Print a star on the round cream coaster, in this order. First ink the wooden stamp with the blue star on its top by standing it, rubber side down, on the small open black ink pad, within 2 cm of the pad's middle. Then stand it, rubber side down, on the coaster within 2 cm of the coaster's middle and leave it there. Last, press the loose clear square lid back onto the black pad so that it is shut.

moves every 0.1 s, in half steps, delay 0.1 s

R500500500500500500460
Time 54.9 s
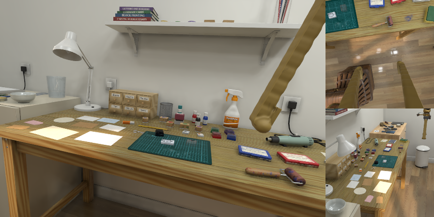C512 R560518311500600500597500474140

R496500510500500500460
R488502526503498500460
R477506551503496500500
R469510573506496500500
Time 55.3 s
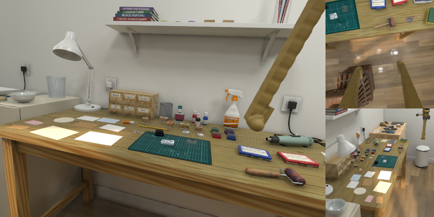C512 R558519315500600501597500475137

R461512588506494500460
R457512595507494501460
R455512601507494501460
R455512601510494501460
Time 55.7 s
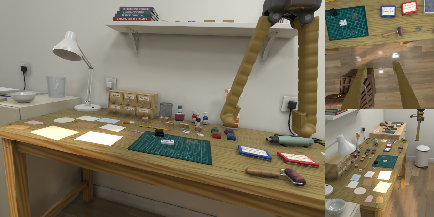C512 R550521331501600503598500478108

R455512601510492501460
R456512600509492502460
R456512600509494502500
R456512600510494501500
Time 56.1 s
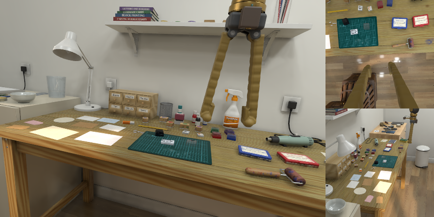C512 R541524353501600507599501484072

R455514601510492501500
R455514601510492501500
R456512600510494501500
R456512600509494502500
